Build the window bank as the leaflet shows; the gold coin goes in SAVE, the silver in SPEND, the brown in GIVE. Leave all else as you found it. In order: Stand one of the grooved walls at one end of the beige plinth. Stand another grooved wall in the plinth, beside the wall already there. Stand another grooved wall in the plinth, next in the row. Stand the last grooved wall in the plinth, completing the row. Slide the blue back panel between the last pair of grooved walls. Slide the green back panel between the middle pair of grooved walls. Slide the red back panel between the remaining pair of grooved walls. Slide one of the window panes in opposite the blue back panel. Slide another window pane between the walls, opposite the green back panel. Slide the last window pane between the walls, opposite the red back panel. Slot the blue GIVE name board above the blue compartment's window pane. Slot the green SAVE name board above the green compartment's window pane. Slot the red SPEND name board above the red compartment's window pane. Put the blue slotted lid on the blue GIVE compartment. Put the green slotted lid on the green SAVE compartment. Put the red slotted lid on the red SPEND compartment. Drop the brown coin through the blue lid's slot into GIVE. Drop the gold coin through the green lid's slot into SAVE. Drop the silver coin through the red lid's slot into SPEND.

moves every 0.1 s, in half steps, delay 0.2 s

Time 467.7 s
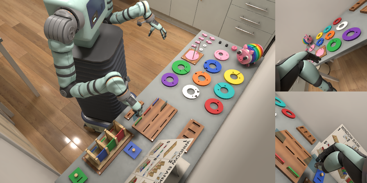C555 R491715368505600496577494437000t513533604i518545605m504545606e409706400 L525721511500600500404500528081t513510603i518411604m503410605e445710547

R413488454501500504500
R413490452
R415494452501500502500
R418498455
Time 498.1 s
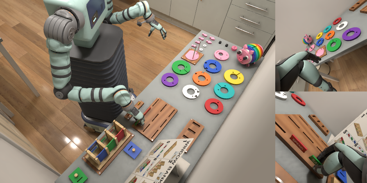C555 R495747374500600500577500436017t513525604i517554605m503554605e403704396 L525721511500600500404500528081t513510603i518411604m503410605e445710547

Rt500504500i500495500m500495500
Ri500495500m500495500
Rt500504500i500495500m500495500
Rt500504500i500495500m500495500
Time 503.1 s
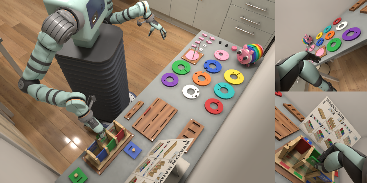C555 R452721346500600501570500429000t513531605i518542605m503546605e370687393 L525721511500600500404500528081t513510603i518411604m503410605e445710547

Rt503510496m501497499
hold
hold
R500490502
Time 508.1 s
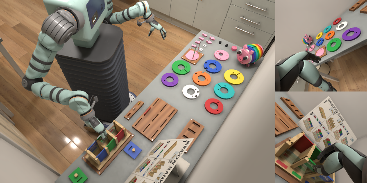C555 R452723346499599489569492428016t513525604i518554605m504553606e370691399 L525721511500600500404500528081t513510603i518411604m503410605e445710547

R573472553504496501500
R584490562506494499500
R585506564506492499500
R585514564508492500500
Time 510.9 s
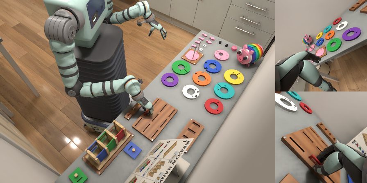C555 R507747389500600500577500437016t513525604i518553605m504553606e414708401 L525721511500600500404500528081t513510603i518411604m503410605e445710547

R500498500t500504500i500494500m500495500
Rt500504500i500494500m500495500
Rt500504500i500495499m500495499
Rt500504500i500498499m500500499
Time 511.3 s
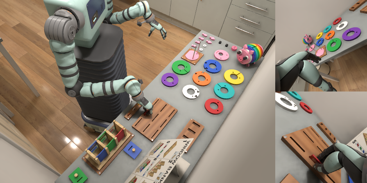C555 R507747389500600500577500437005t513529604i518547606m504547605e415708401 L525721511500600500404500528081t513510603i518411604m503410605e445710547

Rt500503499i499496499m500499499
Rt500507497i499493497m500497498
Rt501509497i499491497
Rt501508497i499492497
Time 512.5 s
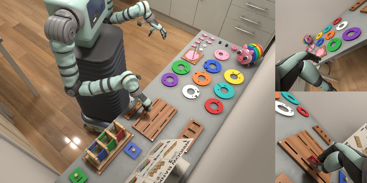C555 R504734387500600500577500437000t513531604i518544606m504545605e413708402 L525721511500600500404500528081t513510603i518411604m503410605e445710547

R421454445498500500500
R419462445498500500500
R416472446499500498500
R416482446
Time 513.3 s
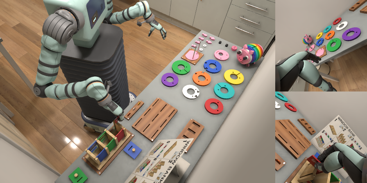C555 R470718364503600498578497437000t513531604i518544606m504545605e381695393 L525721511500600500404500528081t513510603i518411604m503410605e445710547

R482504489
R495502497
hold
hold
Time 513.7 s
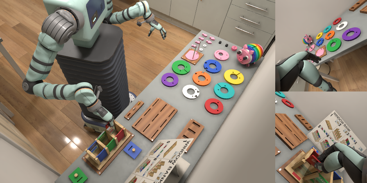C555 R461719358504600498577496437000t513531604i518544606m504545605e372690394 L525721511500600500404500528081t513510603i518411604m503410605e445710547

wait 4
R501498502
hold
hold
R502500500502500499500
R502502500504500499500
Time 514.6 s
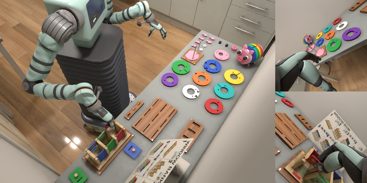C555 R461719358503600498577496436000t513531604i518544606m504545605e372690395 L525721511500600500404500528081t513510603i518411604m503410605e445710547

R500502500
R500502500
R500504500
R502504500
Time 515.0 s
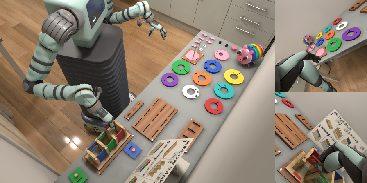C555 R461720358504600500577497436000t513531604i518544606m504545605e372690394 L525721511500600500404500528081t513510603i518411604m503410605e445710547

R501504502t500509497m500498500
R500502502
R500500502
hold
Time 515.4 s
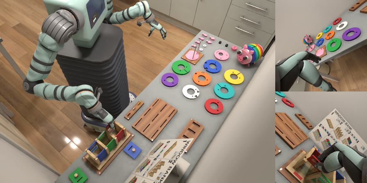C555 R462722358504600499577497436000t513532604i518544606m504545605e373690395 L525721511500600500404500528081t513510603i518411604m503410605e445710547

hold
R500508502
R500520502
R500524502
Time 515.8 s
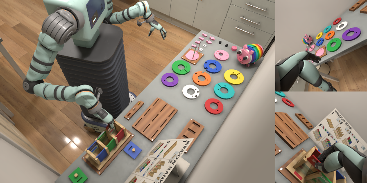C555 R461722358504600499577497436000t512532604i518544606m504545606e373690395 L525721511500600500404500528081t513510603i518411604m503410605e445710547

R501522502
R500518502
R500512502
hold
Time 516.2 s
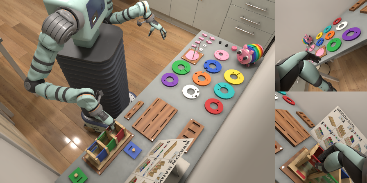C555 R462728358504600500577497436000t512532604i518544606m504545606e373692397 L525721511500600500404500528081t513510603i518411604m503410605e445710547

hold
hold
Rt501504499i500497499m500499499
R502496500t500501500i500499500m500499500
Rt500499500i500501500m500501500
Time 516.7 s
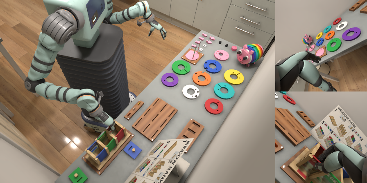C555 R461729358504600499577497436000t512532604i518544606m504545606e373692398 L525721511500600500404500528081t513510603i518411604m503410605e445710547

Rt500498500i500501500m500502500
Rt500498500i500502500m500503500
Rt500498500i500506501m500504500
Rt500493500i500510499m500508500
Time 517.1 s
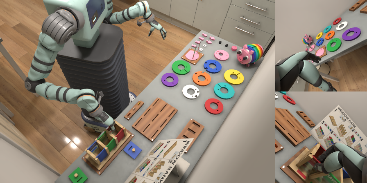C555 R462729358504600500577497436003t512529604i518544606m504546606e373692398 L525721511500600500404500528081t513510603i518411604m503410605e445710547

Rt500494500i500515498m500506500
Rt500497500i500509499
Rt500501500i500503500
R500488502t501498500i500502500m500504499
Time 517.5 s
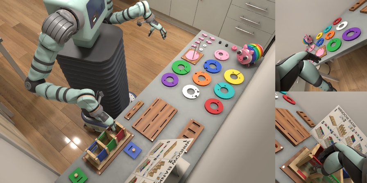C555 R462729358504600500577497436017t512524605i518553605m504553606e373692398 L525721511500600500404500528081t513510603i518411604m503410605e445710547

R500470502t501493500i500506500m500508499
R503458497502502500500
R513454489502504500500t500495500
R530458477500508502500
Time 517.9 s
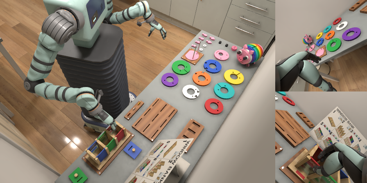C555 R461725358504600500577497436026t513520605i518559605m503559605e373691397 L525721511500600500404500528081t513510603i518411604m503410605e445710547

R554474456500512502500
R570496441500516502500
R573524440500518502500
R569548445500518502500
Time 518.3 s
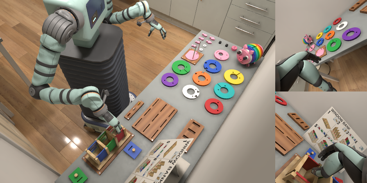C555 R470719350503600500572498431032t513517605i518562605m503562605e381692388 L525721511500600500404500528081t513510603i518411604m503410605e445710547

R561564453500516502500
R548568462500514502500
R535568474500512502500
R522558485498508501500
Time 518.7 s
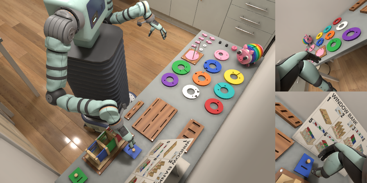C555 R485731338501600501562500422032t513517605i518562605m503562605e400697383 L525721511500600500404500528081t513510603i518411604m503410605e445710547

R510542494
R502526500
hold
R498500501
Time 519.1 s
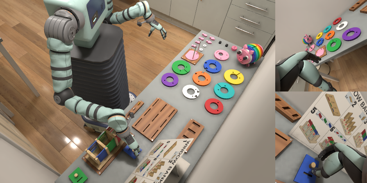C555 R489742335500600501558501419032t513517605i518562605m503562605e408699384 L525721511500600500404500528081t513510603i518411604m503410605e445710547

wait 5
R498496501
hold
hold
R498508501t500503500i500497500m500498500
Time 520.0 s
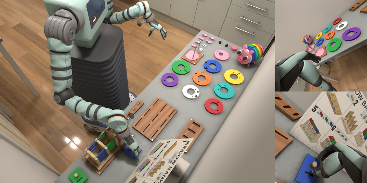C555 R489743335500600500559500419032t513517605i518562605m503562605e408699384 L525721511500600500404500528081t513510603i518411604m503410605e445710547

R497520503t500506500i500495500m500496500
R497522503i500495500m500496500
R498518501t500505500i500494500m500496500
R500508502t500504500i500494500m500496500
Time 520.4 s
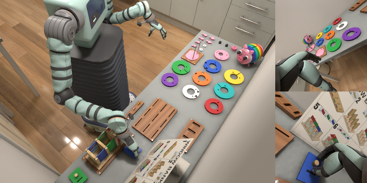C555 R488747335500600500559500419025t513521605i518558605m503559605e407700385 L525721511500600500404500528081t513510603i518411604m503410605e445710547

Rt500504500i500494500m500496500
Rt500504500i500494500m500496500
Rt500504500i500495500m500496500
Ri500498500m500496500
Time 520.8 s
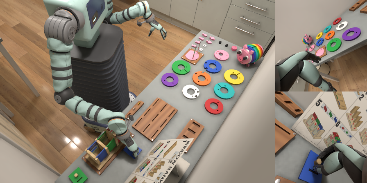C555 R488749335500600500559500419015t513526605i518552606m504554605e408700385 L525721511500600500404500528081t513510603i518411604m503410605e445710547

Rt500500499m500496500
Rt500503499i500496499m500501500
Rt500507498i500493498m500500499
Rt501512497i500491497m500499499
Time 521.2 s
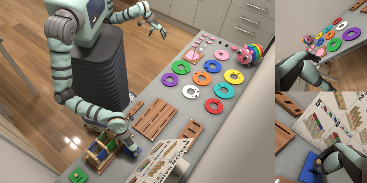C555 R488749335500600500559500419011t513526605i518550606m504550605e408700385 L525721511500600500404500528081t513510603i518411604m503410605e445710547

hold
Ri499492497
R500494502t502509497
R500478502
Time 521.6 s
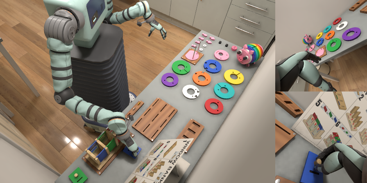C555 R488749335500600500559500419008t512528604i519549606m504549604e408700385 L525721511500600500404500528081t513510603i518411604m503410605e445710547

R498456500
R489432495
R476412488
R462408478e470474472
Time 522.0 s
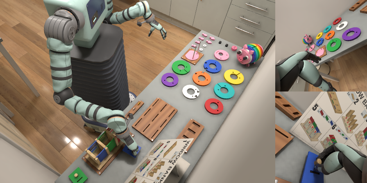C555 R488743334500600500559500419008t512529604i518549606m504549604e407699385 L525721511500600500404500528081t513510603i518411604m503410605e445710547

R451414472500502500500e460470470
R434426474e449470479
R421442478
R408460488
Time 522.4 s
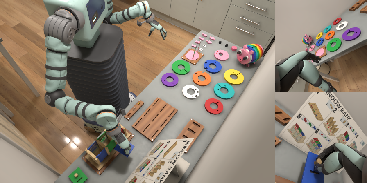C555 R479724329500600500558500418008t512529604i518549606m504549604e400694379 L525721511500600500404500528081t513510603i518411604m503410605e445710547

R403478499500500500500t503508498i499490497
R412492505
R426502507
R449508508
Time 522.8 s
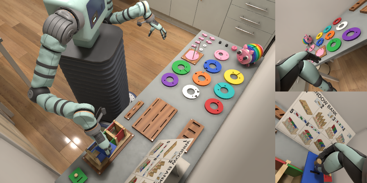C555 R458717327501600500558500419008t512529604i518549606m504549604e384688381 L525721511500600500404500528081t513510603i518411604m503410605e445710547

R469508507
R487504503
hold
hold
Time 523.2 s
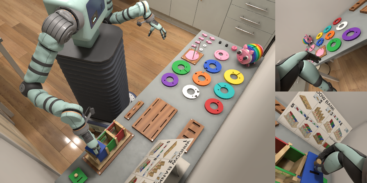C555 R448719328501600500558500419008t512528604i518549606m504549604e374686387 L525721511500600500404500528081t513510603i518411604m503410605e445710547

hold
R500496502
R500496502500502500500t504509497
R501498502499508496500
R501502502496516493500
R499502504494518492500
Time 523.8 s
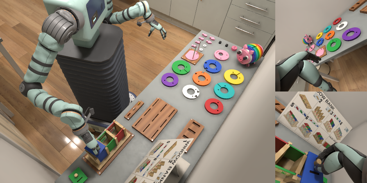C555 R448719328500600500557500418008t513528604i518549606m504549604e374686387 L525721511500600500404500528081t513510603i518411604m503410605e445710547

R499500504495514495500
R500502502499508498500
R500504502
R500504502
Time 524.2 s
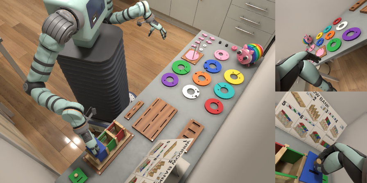C555 R448720328505600497547494412008t514528604i518549606m504549604e375690392 L525721511500600500404500528081t513510603i518411604m503410605e445710547

R500506500
R502506500
R501504502
R500504502
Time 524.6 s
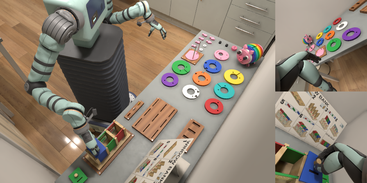C555 R448722328506600497546494412008t514528604i518549606m504549604e375691393 L525721511500600500404500528081t513510603i518411604m503410605e445710547

hold
Rt502507498i499490496
hold
R502500500
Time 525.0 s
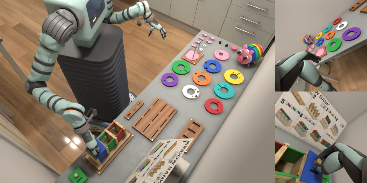C555 R448722328506600497546494412008t514529604i518550606m504549604e376691393 L525721511500600500404500528081t513510603i518411604m503410605e445710547

R502492500
R500482500
R500476502
R501478502
R501486502498500500500
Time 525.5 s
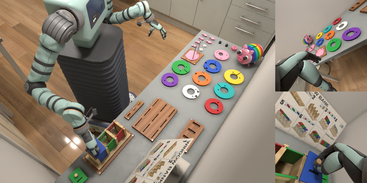C555 R448720328506600497546495412008t514528604i518549606m504549604e375691392 L525721511500600500404500528081t513510603i518411604m503410605e445710547

R500492502
hold
hold
R501504502497492503500
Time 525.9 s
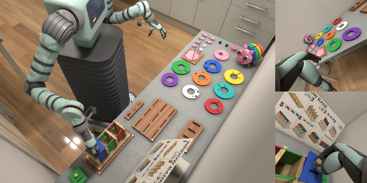C555 R448718328506600496546494412008t514528604i518549606m504549604e375690392 L525721511500600500404500528081t513510603i518411604m503410605e445710547

R501512502497484505500
R500510502497488503500
R500506502
R500504502
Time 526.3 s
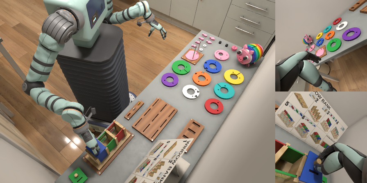C555 R448720328504600495553494415008t514528604i518549606m504549604e374689391 L525721511500600500404500528081t513510603i518411604m503410605e445710547

R501504502
R501506502
R502506500
hold
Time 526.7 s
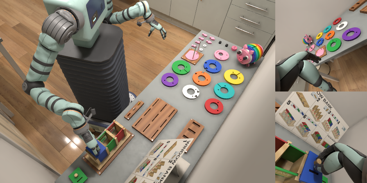C555 R448722328504600494553493416008t514528604i518549606m504549604e374689392 L525721511500600500404500528081t513510603i518411604m503410605e445710547

R500498502
hold
hold
R501494502t501506499i499492497
Rt500502500i500497499
